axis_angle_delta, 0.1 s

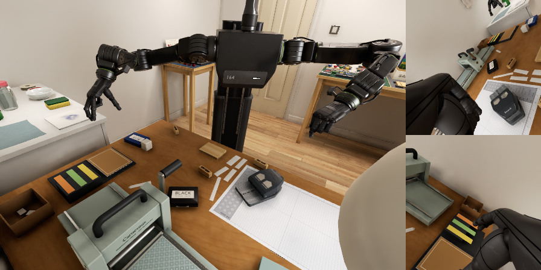R 377 -528 214, 11 19 -97, 81 -59 -3, 81, tips 13 -11 103, 20 89 104, 6 90 105, -8 34 56, -18 33 50. L 479 162 213, 8 -18 -98, -40 89 -20, 0, tips 18 -37 68, 14 -40 105, 5 -37 63, -9 -34 56, -19 -32 50. Base. Camera 999 -198 520, -85 2 -53, 0 100 4

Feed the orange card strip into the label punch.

right position: 2.9 1.2 -2.0; rotation: 0.71 0.08 0.70 3.6; thumb: 0.0 0.0 0.0; index: 0.0 0.0 0.0; middle: 0.0 0.0 0.0; ring: 0.0 0.0 0.0; little: 0.1 0.0 0.0
left position: 0.0 0.0 0.0; thumb: 0.0 0.0 0.0; index: 0.0 0.0 0.0; middle: 0.0 0.0 0.0; ring: 0.0 0.0 0.0; little: 0.0 0.0 0.1
base: 0.0 0.0 0.0
